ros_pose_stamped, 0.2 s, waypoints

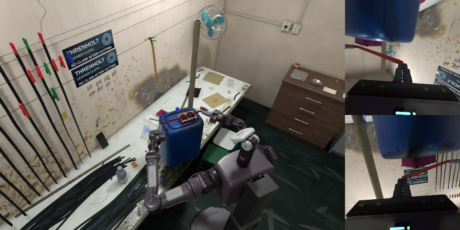R 608 -90 537, 82 58 -5, -57 82 3, 2. L 606 272 536, 83 -56 -4, 56 83 -3, 2. Base. Camera -425 662 1706, 65 -31 -69, -42 -91 1
right_pose: {position: {x: 0.6079, y: -0.0903, z: 0.5373}, orientation: {x: -0.209, y: 0.693, z: 0.217, w: 0.654}}
right_gripper: {position: 0.0016}
left_pose: {position: {x: 0.6064, y: 0.2720, z: 0.5357}, orientation: {x: 0.202, y: 0.693, z: -0.214, w: 0.658}}
left_gripper: {position: 0.0016}
base: {forward: 0.0000, left: 0.0000, turn_left: 0.000}

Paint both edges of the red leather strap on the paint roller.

right_pose: {position: {x: 0.6083, y: -0.0915, z: 0.5386}, orientation: {x: -0.208, y: 0.693, z: 0.214, w: 0.656}}
right_gripper: {position: 0.0003}
left_pose: {position: {x: 0.6071, y: 0.2736, z: 0.5347}, orientation: {x: 0.200, y: 0.692, z: -0.212, w: 0.660}}
left_gripper: {position: 0.0000}
